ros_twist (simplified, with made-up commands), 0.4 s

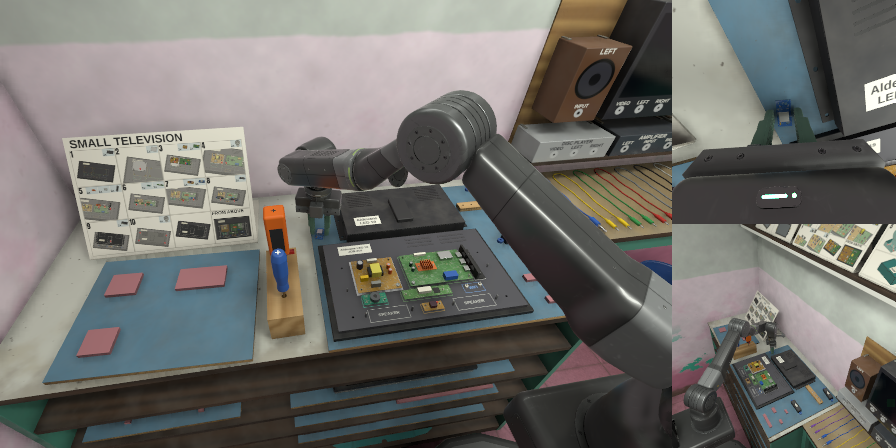R 660 392 27, 0 0 -100, -28 -96 0, 28. Base. Camera -12 459 637, 74 -12 -66, -16 -99 0

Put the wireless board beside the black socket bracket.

twist: {linear: {x: 0.000, y: 0.001, z: 0.000}, angular: {x: 0.00, y: 0.00, z: 0.00}}
gripper: {position: 0.000}
cmd_vel: {linear: {x: 0.000, y: 0.000}, angular: {z: 0.000}}
